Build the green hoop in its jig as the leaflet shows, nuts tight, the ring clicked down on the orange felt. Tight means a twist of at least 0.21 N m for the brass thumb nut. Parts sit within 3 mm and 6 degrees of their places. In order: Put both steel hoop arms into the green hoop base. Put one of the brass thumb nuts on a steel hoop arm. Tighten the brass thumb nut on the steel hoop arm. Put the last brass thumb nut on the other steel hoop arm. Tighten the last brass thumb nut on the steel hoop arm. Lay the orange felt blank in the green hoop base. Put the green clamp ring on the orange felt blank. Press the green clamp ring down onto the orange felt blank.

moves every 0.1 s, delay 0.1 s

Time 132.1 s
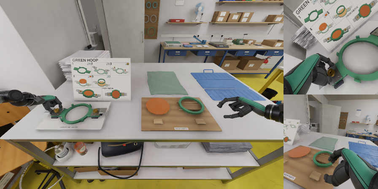C538 R604594336443579521500474597044t515517624i524576625m506576625r490541566l479539560e628536224 L372613355500600501490500400003t501466624i528441625m507456570r490458562l479459556e374543250 E500538

Lt502505500i499494500
Lt509507500i491493500
Lt515507500i486493500
Lt514504500i487497500
Lt509497499i493504499
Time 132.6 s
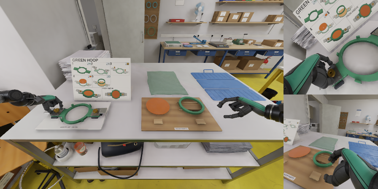C538 R604594336443579521500474597044t515517624i524576625m506576625r490541566l479539560e628536224 L372613356500600501490501400015t507473624i523432625m507456570r490458562l479459556e374543250 E500538

Lt504486497i498513497
Lt502480495i502520495
Lt497481495i503520495
Lt497481495i503519494
Li503520493
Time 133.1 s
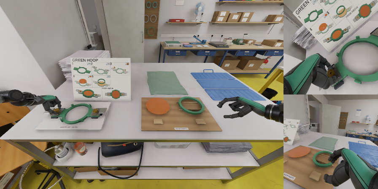C538 R604594336443579521500474597044t515517624i524576625m506576625r490541566l479539560e628536224 L372613356500600501490501400011t515471624i516435625m507456570r490458562l479459556e374543250 E500538

Lt499480494i504520493
Lt499479494
Lt499477494i503520493
Lt500477495i501520493
Lt502476495
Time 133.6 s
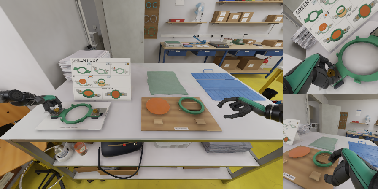C538 R604594336443579521500474597044t515517624i524576625m506576625r490541566l479539560e628536224 L372613356500600501490500400009t509470624i522437625m507456570r490458562l479459556e374543250 E500538

Li498520493
Lt496497500i504501500
Lt495500500i505499501
Lt495501500i505497500
Lt499503500i501495500
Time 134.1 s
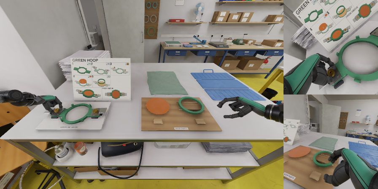C538 R604594336443579521500474597044t515517624i524576625m506576625r490541566l479539560e628536224 L372613355499600500491500400005t500467625i529440625m507456570r490458562l479459556e374543250 E500538

Lt507506500i495493500
Lt514508500i488492500
Lt515507500i486495500
Lt510501499i490500499
Lt505490497i496509498
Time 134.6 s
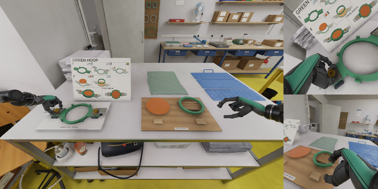C538 R604594336443579521500474597044t515517624i524576625m506576625r490541566l479539560e628536224 L372613356500600501490501400016t511474625i520432625m507456570r490458562l479459556e374543250 E500538

Lt503481495i501518496
Lt502480495i502520495
Lt497481495i503520494
Li504520494
Lt497480494
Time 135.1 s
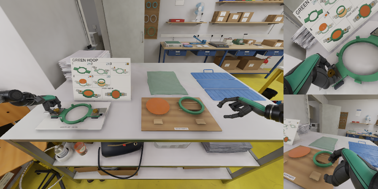C538 R604594336443579521500474597044t515517624i524576625m506576625r490541566l479539560e628536224 L372613356500600501490501400011t515471624i515434625m507456570r490458562l479459556e374543250 E500538

Lt499479494i504520493
Lt501478495i503520493
Lt502477495i502520493
Lt503477495i500520493
Lt505477495i497519493
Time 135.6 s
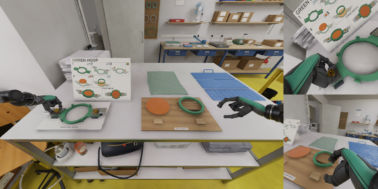C538 R604594336443579521500474597044t515517624i524576625m506576625r490541566l479539560e628536224 L372613356500600501490501400007t506469624i524438625m507456570r490458562l479459556e374543250 E500538

Li496519493
Lt497500500i503499500
Lt496502500i505496500
Lt498504501i502494501
Lt504506500i497492500
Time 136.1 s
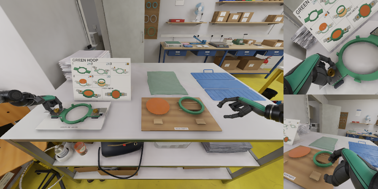C538 R604594336443579521500474597044t515517624i524576625m506576625r490541566l479539560e628536224 L372613355499600501490500400003t499466624i530441624m507456570r490458562l479459556e374543250 E500538

Lt511508500i490492500
Lt515507500i485493500
Lt512503499i488498500
Lt507494498i494506499
Lt504484497i500516497
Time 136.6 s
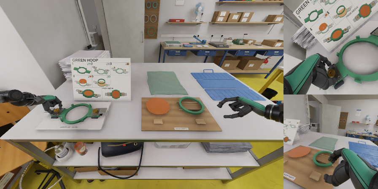C538 R604594336443579521500474597044t515517624i524576625m506576625r490541566l479539560e628536224 L372613356500600501490501400017t513475624i517431625m507456570r490458562l479459556e374543250 E500538

Lt502480495i502521495
Lt498481495i503520494
hold
Lt498481494i504520493
Lt498480494
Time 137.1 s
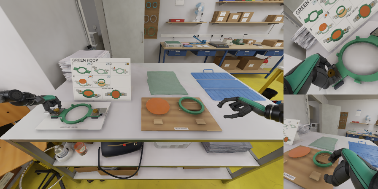C538 R604594336443579521500474597044t515517624i524576625m506576625r490541566l479539560e628536224 L372613356500600501490501400011t513471624i516435625m507456570r490458562l479459556e374543250 E500538

Lt499479494i503520493
Lt500478495i502520493
Lt501477495i501520493
Lt503477496i499520494
hold
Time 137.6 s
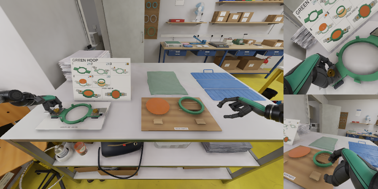C538 R604594336443579521500474597044t515517624i524576625m506576625r490541566l479539560e628536224 L372613355500600500490500400007t505468624i524438625m507456570r490458562l479459556e374543250 E500538

Lt497498500i504501500
Lt496501500i506498500
Lt496502500i505497500
L500501501t500504500i500495500
Lt508507500i493493500
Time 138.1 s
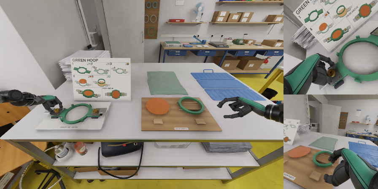C538 R604594336443579521500474597044t515517624i524576625m506576625r490541566l479539560e628536224 L372613356500600501490500400006t498468624i531439625m507456570r490458562l479459556e374543250 E500538

Lt514507500i487492500
Lt515506500i487495500
Lt510498499i492501499
Lt505488497i497511498
Lt502480495i501520495
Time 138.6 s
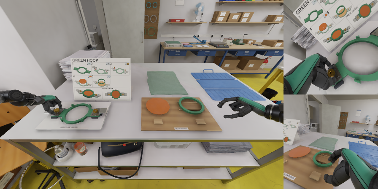C538 R604594336443579521500474597044t515517624i524576625m506576625r490541566l479539560e628536224 L372613356500600501490501400017t514475624i516431625m507456570r490458562l479459556e374543250 E500538

Lt497481495i502520495
Li503519494
Lt497481494i504519493
Lt498480494i504520493
Lt499479494i504520493
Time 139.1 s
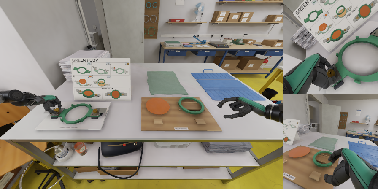C538 R604594336443579521500474597044t515517624i524576625m506576625r490541566l479539560e628536224 L372613356500600501490501400011t512470624i516435625m507456570r490458562l479459556e374543250 E500538

Lt500478494
Lt501477495i502520493
Lt503477495
Lt505477496i499520494
Lt497497500i505502500
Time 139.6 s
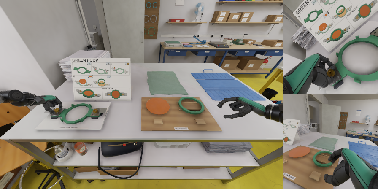C538 R604594336443579521500474597044t515517624i524576625m506576625r490541566l479539560e628536224 L372613355500600500490500400006t504468624i524439625m507456570r490458562l479459556e374543250 E500538

Lt496499500i505499500
Lt495501500i505497500
Lt498503500i501496500
Lt505506500i496493500
Lt512508500i488492500
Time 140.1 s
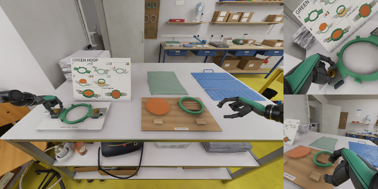C538 R604594336443579521500474597044t515517624i524576625m506576625r490541566l479539560e628536224 L372613356500600501490500400006t498468625i531438625m507456570r490458562l479459556e374543250 E500538

Lt516507499i486494500
Lt512502499i489499500
Lt506492498i495507499
Lt503482496i500517496
Lt502479495i503521495
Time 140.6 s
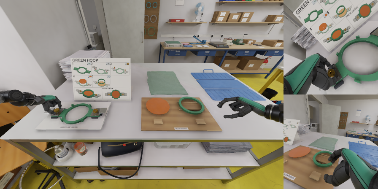C538 R604594336443579521500474597044t515517624i524576625m506576625r490541566l479539560e628536224 L372613356500600501490501400015t515473624i515432625m507456570r490458562l479459556e374543250 E500538

Lt497481495i503520494
hold
Lt497481494i504520493
Lt498479494
Lt499478494i504520493
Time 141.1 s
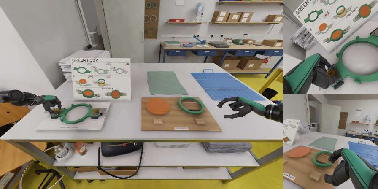C538 R604594336443579521500474597044t515517624i524576625m506576625r490541566l479539560e628536224 L372613356500600501490501400011t512470624i516435625m507456570r490458562l479459556e374543250 E500538

Lt501477495i502520493
Lt502477495i501520493
Lt503477495i499520493
Li497519493
Lt497499500i504500500
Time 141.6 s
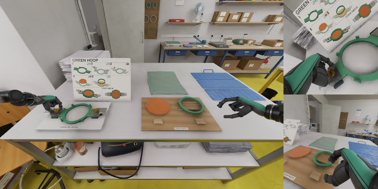C538 R604594336443579521500474597044t515517624i524576625m506576625r490541566l479539560e628536224 L372613355500600500490500400004t503467624i526440625m507456570r490458562l479459556e374543250 E500538

Lt495501500i505497500
Lt497503500i504495500
Lt502505500i499493501
Lt509507500i491492500
Lt515507500i486493500
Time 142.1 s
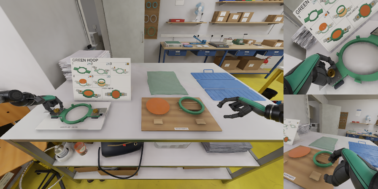C538 R604594336443579521500474597044t515517624i524576625m506576625r490541566l479539560e628536224 L372613356500600501490500400008t499469624i531437625m507456570r490458562l479459556e374543250 E500538

Lt514504500i487496500
Lt509497499i493503500
Lt504486497i498513497
Lt502480495i502520495
Lt497481495i503520494
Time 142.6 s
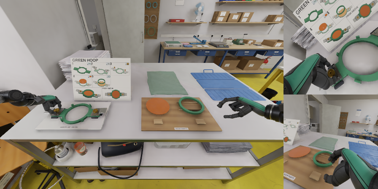C538 R604594336443579521500474597044t515517624i524576625m506576625r490541566l479539560e628536224 L372613356500600501490501400012t515471624i516433625m507456570r490458562l479459556e374543250 E500538

Li503520494
Lt497481494i503520493
Lt499480494i504520493
Lt499479494
Lt500478495i503520494
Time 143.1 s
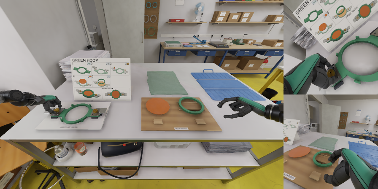C538 R604594336443579521500474597044t515517624i524576625m506576625r490541566l479539560e628536224 L372613356500600501490500400010t511470624i518435625m507456570r490458562l479459556e374543250 E500538

Lt502477495i501520493
Li500520494
Lt505477495
Lt497498500i503501500
Lt496500500i505498500
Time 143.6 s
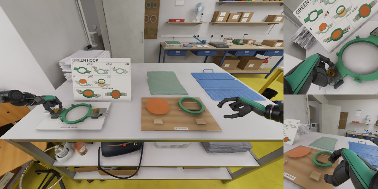C538 R604594336443579521500474597044t515517624i524576625m506576625r490541566l479539560e628536224 L372613355500600500490500400003t502466624i527441625m507456570r490458562l479459556e374543250 E500538

Lt496502500i505496500
Lt500503500i501495500
Lt507507500i494493500
Lt513508500i487492500
Lt515506500i486494500
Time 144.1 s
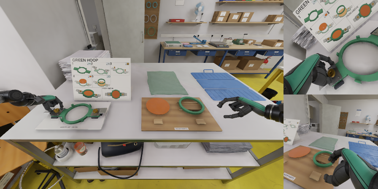C538 R604594336443579521500474597044t515517624i524576625m506576625r490541566l479539560e628536224 L372613356500600501490501400010t500470624i529435625m507456570r490458562l479459556e374543250 E500538

Lt510500500i490500500
Lt505490498i496509498
Lt503481496i501519496
Lt502480494i503520494
Lt497481494i503520494
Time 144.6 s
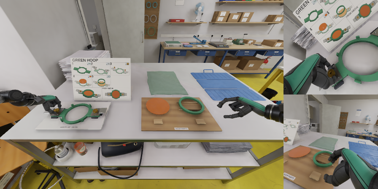C538 R604594336443579521500474597044t515517624i524576625m506576625r490541566l479539560e628536224 L372613356500600501490501400012t515471624i515434625m507456570r490458562l479459556e374543250 E500538

Li503519494
Lt497480494i504520493
Lt499479494
Lt500478494i504520493
Lt501477495
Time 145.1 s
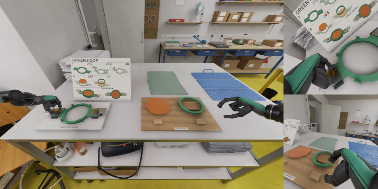C538 R604594336443579521500474597044t515517624i524576625m506576625r490541566l479539560e628536224 L372613356500600501490501400010t510470624i519436625m507456570r490458562l479459556e374543250 E500538

Lt502477495i501520493
Lt504477496i499520494
hold
Lt496499500i504500501
Lt495502500i505496500
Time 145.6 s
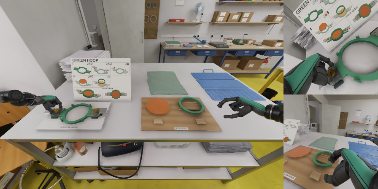C538 R604594336443579521500474597044t515517624i524576625m506576625r490541566l479539560e628536224 L372613355500600500491500400003t502466624i528442625m507456570r490458562l479459556e374543250 E500538

Lt497503500i503495500
L500501501t503505500i497493500
Lt511507500i490492500
Lt515507500i485493500
Lt512503499i488497500
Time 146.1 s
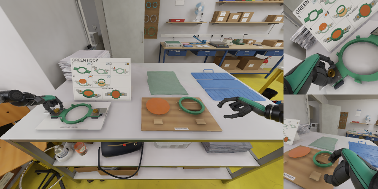C538 R604594336443579521500474597044t515517624i524576625m506576625r490541566l479539560e628536224 L372613355500600501490500400011t503471625i527435625m507456570r490458562l479459556e374543250 E500538

Lt507495498i494505499
Lt504485496i500515496
Lt502480495i502521495
Lt498481495i503520494
hold
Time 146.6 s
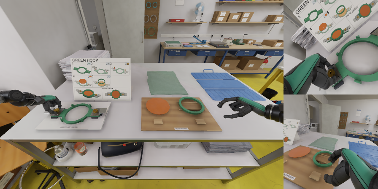C538 R604594336443579521500474597044t515517624i524576625m506576625r490541566l479539560e628536224 L372613356500600501490501400011t515471624i515434625m507456570r490458562l479459556e374543250 E500538

Lt497481494i504520493
Lt499480494i504520493
Lt499479494i504520493
Lt501478495i503520493
Lt502477495i501520493
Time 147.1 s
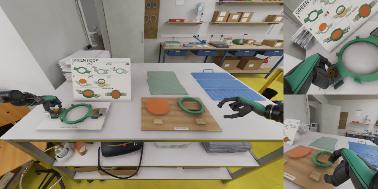C538 R604594336443579521500474597044t515517624i524576625m506576625r490541566l479539560e628536224 L372613356500600501490501400009t509470624i521436625m507456570r490458562l479459556e374543250 E500538

Lt504477496i499520494
hold
Lt497499500i503500500
Lt496502500i504497500
Lt497503500i504496500
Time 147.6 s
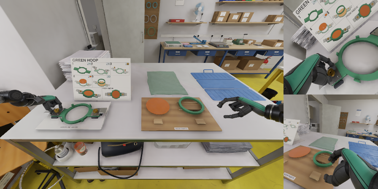C538 R604594336443579521500474597044t515517624i524576625m506576625r490541566l479539560e628536224 L372613355500600500491500400002t501465624i528442625m507456570r490458562l479459556e374543250 E500538

Lt501505500i500494500
Lt508507500i492492500
Lt514508500i486492500
Lt514506500i486495500
Lt510498499i492502499
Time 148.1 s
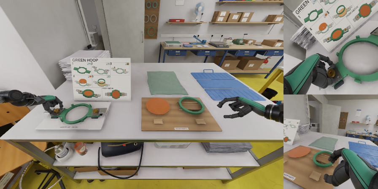C538 R604594336443579521500474597044t515517624i524576625m506576625r490541566l479539560e628536224 L372613356500600501490501400014t506473624i523433625m507456570r490458562l479459556e374543250 E500538

Lt505488498i498511498
Lt503480495i502520495
Lt498481495i503520495
Lt497481495
Li503519494
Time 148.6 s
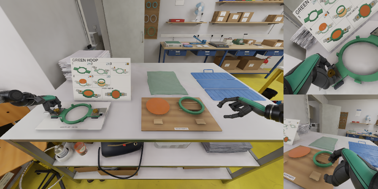C538 R604594336443579521500474597044t515517624i524576625m506576625r490541566l479539560e628536224 L372613356500600501490501400011t515471624i516435625m507456570r490458562l479459556e374543250 E500538

Lt498480494i503520493
Lt499479494i503520493
Lt500478494i503520493
Lt501477495i502520493
Lt502477495i500520493
